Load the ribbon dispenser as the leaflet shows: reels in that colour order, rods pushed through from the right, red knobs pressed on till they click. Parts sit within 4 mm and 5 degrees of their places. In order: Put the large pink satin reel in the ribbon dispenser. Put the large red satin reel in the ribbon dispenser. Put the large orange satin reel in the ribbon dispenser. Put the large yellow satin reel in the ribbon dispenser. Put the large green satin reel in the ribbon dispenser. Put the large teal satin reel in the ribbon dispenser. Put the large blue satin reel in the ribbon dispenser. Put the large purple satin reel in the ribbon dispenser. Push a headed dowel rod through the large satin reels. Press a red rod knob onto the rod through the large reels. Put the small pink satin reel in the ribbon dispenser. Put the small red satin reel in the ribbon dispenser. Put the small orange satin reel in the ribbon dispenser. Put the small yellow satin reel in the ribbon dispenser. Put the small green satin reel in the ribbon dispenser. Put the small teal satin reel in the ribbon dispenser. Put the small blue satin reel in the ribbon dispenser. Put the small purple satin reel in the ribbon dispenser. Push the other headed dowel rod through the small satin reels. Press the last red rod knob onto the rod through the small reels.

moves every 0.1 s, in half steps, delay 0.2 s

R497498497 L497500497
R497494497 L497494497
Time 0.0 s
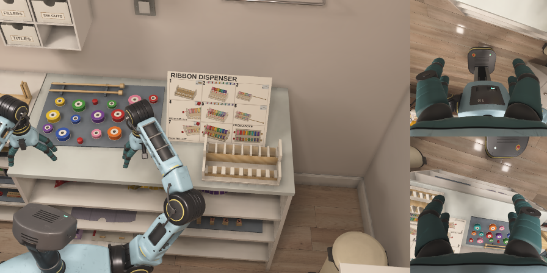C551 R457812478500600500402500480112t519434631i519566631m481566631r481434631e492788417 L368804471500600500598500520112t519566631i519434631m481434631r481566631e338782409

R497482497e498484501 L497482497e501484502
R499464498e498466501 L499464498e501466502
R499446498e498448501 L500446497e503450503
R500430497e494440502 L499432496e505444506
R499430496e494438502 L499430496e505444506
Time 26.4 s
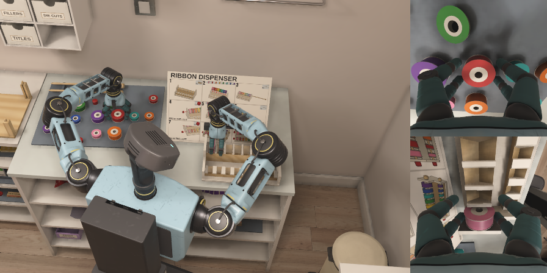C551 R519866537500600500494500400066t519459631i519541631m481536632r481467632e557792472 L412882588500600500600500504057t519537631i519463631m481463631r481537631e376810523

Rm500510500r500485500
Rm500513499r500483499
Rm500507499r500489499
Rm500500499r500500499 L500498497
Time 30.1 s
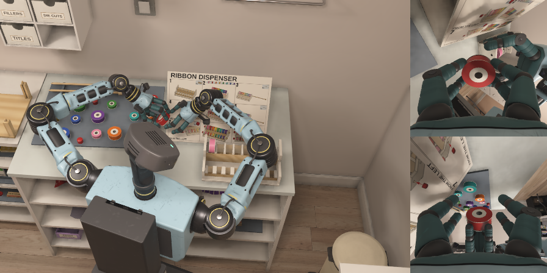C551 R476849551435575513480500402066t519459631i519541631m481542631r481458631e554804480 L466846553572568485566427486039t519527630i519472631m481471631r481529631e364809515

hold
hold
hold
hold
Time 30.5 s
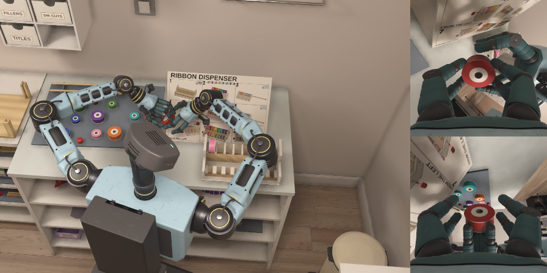C551 R475849551435575513480500402066t519459631i519541631m481542631r481458631e554804480 L469846552573567485566426486039t519527630i519472631m481471631r481529631e367809517

hold
Rm500492500r500508500
Rm500488500r500512500
hold
Rm500490499
Rm500486498r500507500
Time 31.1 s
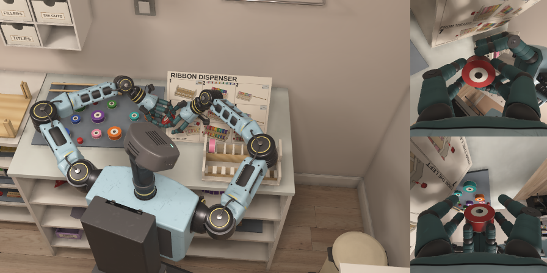C551 R475849551435575513480500402066t519459631i519541631m481536632r481466631e554804480 L470846552573567485566426487039t519527630i519472631m481471631r481529631e367809517

Rm500484498r500510500
Rr500514499
Rr500515498
Rr500516497 Lt499488498i501521494m501523493r501478493
Rr500516497
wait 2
Lt500494498i500511497m500512497r500489497
Lt500500499i500499500m500501500r500501500
Lt500502500i500498500m500498500r500502500
Lt500504500i500496500m500496500r500504500
Lt500508501i500493500m500493500r500507500
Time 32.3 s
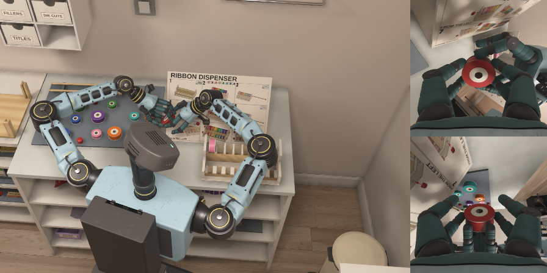C551 R476849551435575513480500402066t519459631i519541631m481536632r481467632e554804480 L470846552573567485566426487042t519529630i519471631m481469631r481530631e367809517

Lt500509501i500492500m500492500r500507500
Lt500505500i500494500m500496500r500504500
Lt500501500i500498500
L497494500
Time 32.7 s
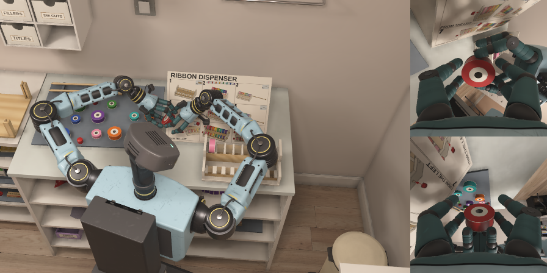C551 R476849551435575513480500402066t519459631i519541631m481535632r481467632e554804480 L470846552573567485566426487057t519537631i519464631m481463631r481536631e367809517

L490488500
R505498496502500499500 L474478503
R511498494500500497500 L458468506500500503500
R528496490500498490500 L441470510502498509500
R553492483498496478500 L426484511502498519500
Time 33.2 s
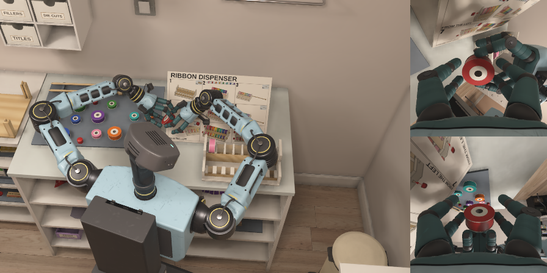C551 R476849551435575513480500402066t519459631i519541631m481535632r481467632e554804480 L468845553573567485566426487058t519537631i519463631m481462631r481537631e366809516

R579488474496494467500 L416504514504496527500
R601486469494492458500 L409526515505494537500
R615484463493492454500 L406542515505494545500e485494484
R622484463492490449500 L405552516506492549500e491490489
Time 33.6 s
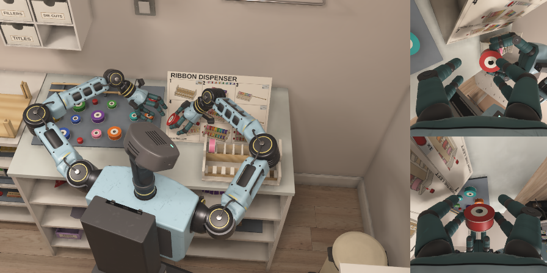C551 R482849549442580512481501402066t519459631i519541631m481535632r481467632e555801478 L458842555568572487571431487058t519537631i519463631m481462631r481537631e362809513

R625484460491490448500 L403556517508492551500
R626484462493490447500 L402558516508492551500
R625486460493490447500 L402558516506492552500
R621488461492492449500 L402558516506492552500
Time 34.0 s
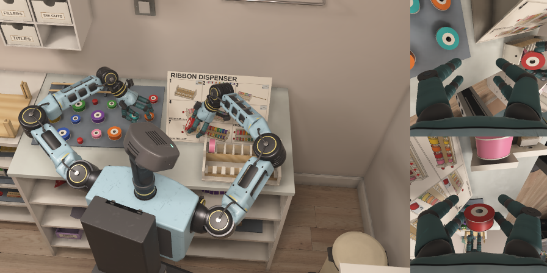C551 R501847544463593507486502401066t519459631i519541631m481535632r481467632e558794473 L443849558550586491585449488057t519537631i519463631m481462631r481537631e359808510

R609496466493492454500 L403558517506492552500
R588508472494494464500e503480485 L405558516508492551500
R560524479496496473500 L413558514508494548500
R535540487 L426558511507494541500
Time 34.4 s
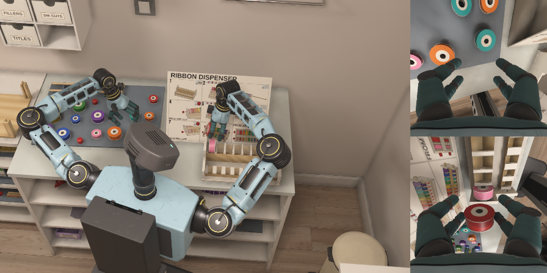C551 R520845539488599503491502400066t519459631i519541631m481535632r481467632e560789468 L427859561526596496596473491057t519537631i519463631m481462631r481537631e358809509

R516550492498498491500 L445550509504496530500
R506554495 L465542505504498520500
R503550497 L483528501
R502538496
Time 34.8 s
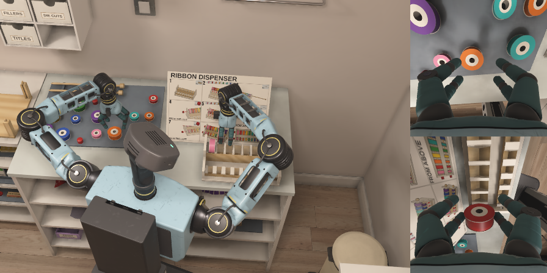C551 R527851536499600501493501400066t519459631i519541631m481535632r481467632e561788467 L414868563505600499600495493057t519537631i519463631m481462631r481537631e358810509

R502524496
R502514496
hold
hold
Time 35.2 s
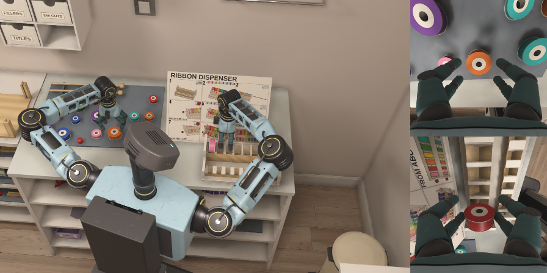C551 R528857536500600500494500400066t519459631i519541631m481535632r481467632e562790468 L412871564500600500600500494057t519537631i519463631m481462631r481537631e358811509

hold
hold
R500508497 L500512497
R502520499 L503526497
R502532499 L503540497
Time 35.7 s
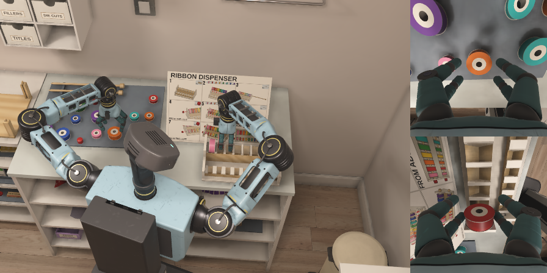C551 R528858536500600500494500400066t519459631i519541631m481535632r481467632e562791468 L412872563500600500600500494057t519537631i519463631m481462631r481537631e358811509

R503540497 L503546497
R502538496 L500544497
R502528496 L500538497500500500500e504502505
R500516497 Le504500505
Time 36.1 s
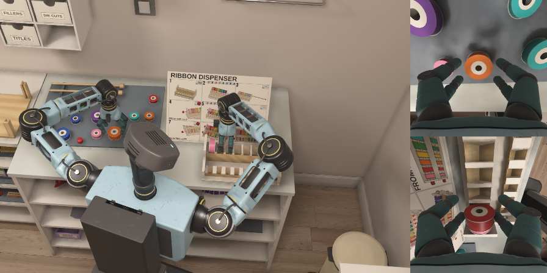C551 R528862536500600500494500400066t519459631i519541631m481535632r481467632e562792469 L412876563500600500600500494057t519537631i519463631m481462631r481537631e358812510

L500512497
hold
hold
hold
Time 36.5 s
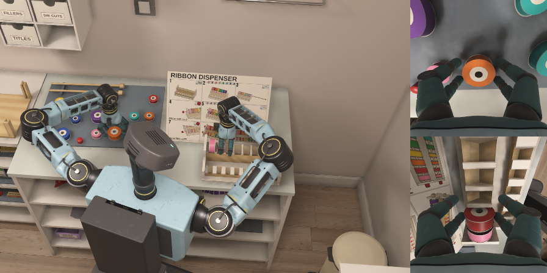C551 R528866536500600500494500400066t519459631i519541631m481535632r481467632e562793469 L412882563500600500600500494057t519537631i519463631m481462631r481537631e358812510

Rm500507500r500490500
Rm500512499r500484499
Rm500516499r500483499
Rm500509499r500490499
Rm500499500r500501500
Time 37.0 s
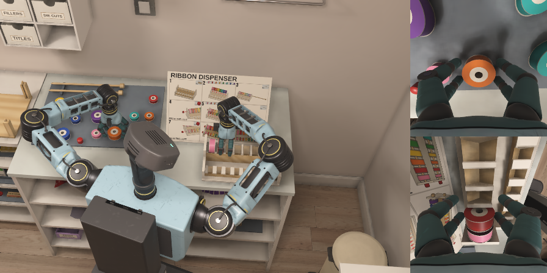C551 R528866536500600500494500400066t519459631i519541631m481540632r481462632e562793469 L412882563500600500600500494057t519537631i519463631m481462631r481537631e358812510

Rm500494500r500505500
Rm500494500r500506500
Rm500496500
hold
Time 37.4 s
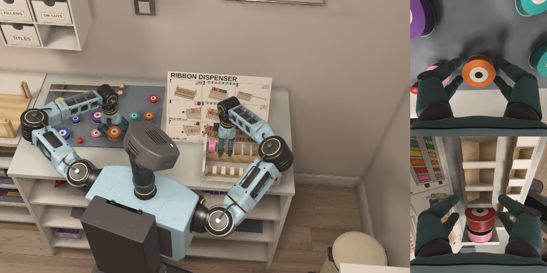C551 R528866536500600500494500400066t519459631i519541631m481546631r481455631e562793469 L412882563500600500600500494057t519537631i519463631m481462631r481537631e358812510

hold
Lt500488500i500512500m500512500r500488500
hold
Lt500489500i500512500m500512500r500488500
Lt500498499i500505499m500505499r500495499
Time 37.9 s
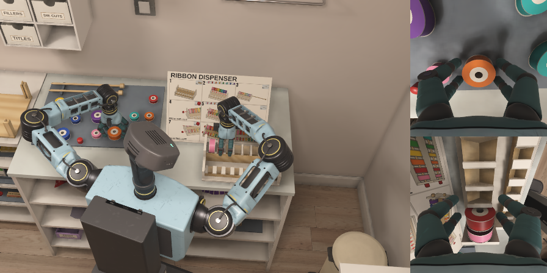C551 R528866536500600500494500400066t519459631i519541631m481542631r481458631e562793469 L412882563500600500600500494054t519535631i519465631m481464631r481535631e358812510

Lt500492498i500513497m500514497r500486497
Lt500486495i500522493m500523493r500478493
R500494497 L500492497i500523493m500524493r500477493
R500482497 L500480497r500477493
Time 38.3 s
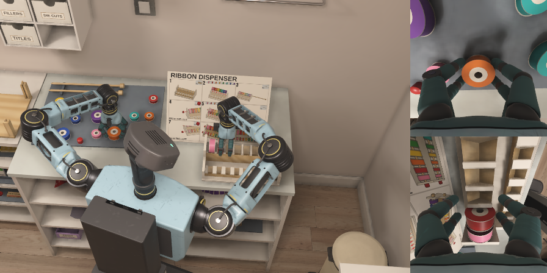C551 R528866536500600500494500400066t519459631i519541631m481542631r481458631e562793469 L412882563500600500600500494041t519528631i519471631m481470632r481530631e358812510

R493466498500500503500 L506462495500500497500t499488497
R482450500502502509500 L516444492498502491500
R460446502503504516500 L534432485498502481500
R434452505504506527500 L555428476496504470500
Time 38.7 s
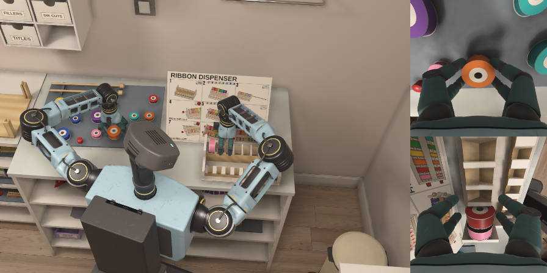C551 R528864536500600500494500400066t519459631i519541631m481542631r481458631e562793469 L412880563500600500600500494038t519527630i519472631m481470631r481529631e358812510

R410462506505506537500 L574430468494506461500
R394472509505508545500 L588434462493508454500
R385476508506508549500e496518511 L594438460492508449500
R381478509508510551500 L597440457493508447500e496494493
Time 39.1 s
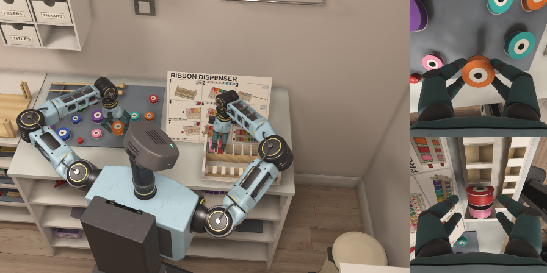C551 R521857537491600502492501400066t519459631i519541631m481542631r481458631e562792469 L418871561510599499599489492038t519527630i519472631m481470631r481529631e357811508

R380478508508510551500 L597440457493508447500e495498494
R380480508508510551500 L598438456493508447500e496496495
R383482508508508551500 L600440458493508447500
R385482508506508549500 L600442458491508445500
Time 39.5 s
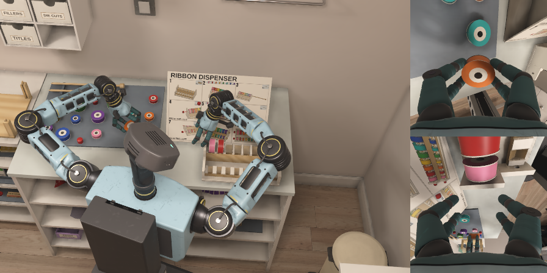C551 R500853539464593506486502401066t519459631i519541631m481542631r481458631e561794471 L434860554538592494591461488038t519527630i519472631m481470631r481529631e356811507

R403484507505508545500 L598446459492508449500
R424488505505506535500 L598452462495506455500
R448492503505504525500 L593464465495504465500
R472496500 L590476471497502477500
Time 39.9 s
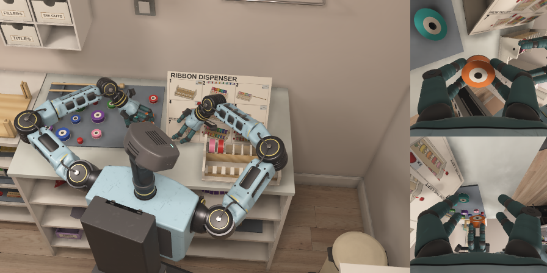C551 R484851541445583511482501402066t519459631i519541631m481542631r481458631e560799474 L448852549559580489579440487038t519527630i519472631m481470631r481529631e356811507

R487498497501502507500 L576486476497502487500
L559494483
L540498488
R500498497
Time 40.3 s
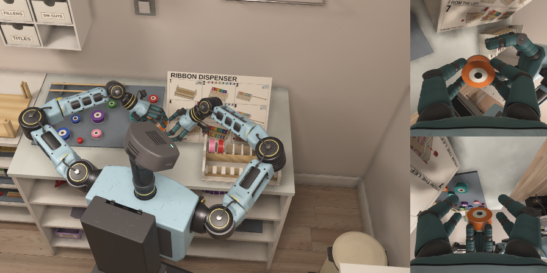C551 R475849541435575513480500402066t519459631i519541631m481542631r481458631e560801475 L463846544571568486567427486038t519527630i519472631m481470631r481529631e360810511

L512498496
hold
hold
hold
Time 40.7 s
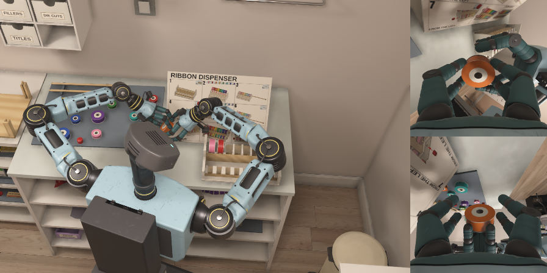C551 R475849541435574514480500402066t519459631i519541631m481542631r481458631e560801475 L469846543573567485566426487038t519527630i519472631m481470631r481529631e362810513

L500500497
hold
hold
Rm500488500r500512500
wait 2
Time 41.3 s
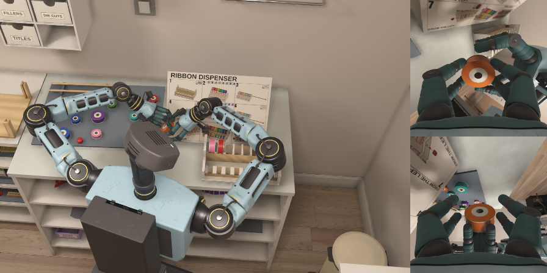C551 R475849541435574514480500402066t519459631i519541631m481542631r481459631e560801475 L469846543573567485566426487038t519527630i519472631m481470631r481529631e362810513

Rm500488499
Rm500484498r500508499
Rr500511499
Rr500514498
Rr500515498
Rr500516497
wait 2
Lt500494499i500511497m500512497r500488497
Lt501500500i500499500m500501500r500501500
Lt500502500i500498500m500498500r500502500
Lt500504500i500496500m500496500r500504500
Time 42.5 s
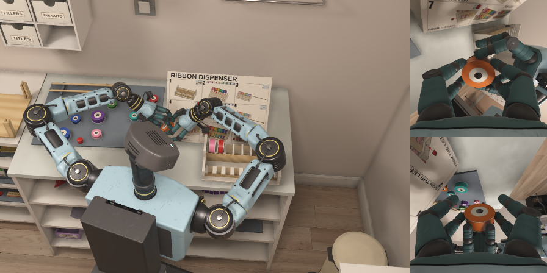C551 R475849541435574513480500402066t519459631i519541631m481536632r481468631e560801475 L469846543573567485566426487039t519527630i519472631m481470631r481529631e362810513

Lt499508500i500493500m500493500r500507500
Lt499509500i500492500m500493500r500508500
Lt499506500i500494500m500496500r500504500
Li500498501m500499500
L496494498t500500501
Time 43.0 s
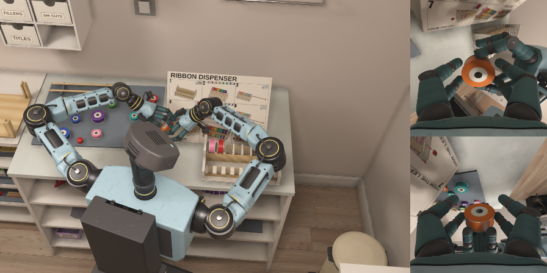C551 R475849541435574514480500402066t519459631i519541631m481536632r481468631e560801475 L469846542573567485566426487056t519536630i519464631m481463631r481537631e362810513

L487486500i500501500
R506498498 L471476506
R513498497499498496500 L449464510501500502500
R535496495498498488500 L424466518501498507500e469500468
R563492492498496478500 L402480526503498513500e465504464
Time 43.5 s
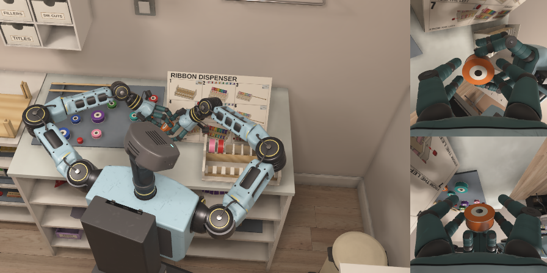C551 R475849541435574514480500402066t519459631i519541631m481536632r481468631e560801475 L467844543573567485566426487058t518537631i519463631m481462631r481537631e361810512

R594488488496494467500 L384498535502498519500e468504464
R621486487494492458500 L371514541502498524500
R637486484494490451500 L363524544503496529500
R645484485492490449500 L360530547504496530500
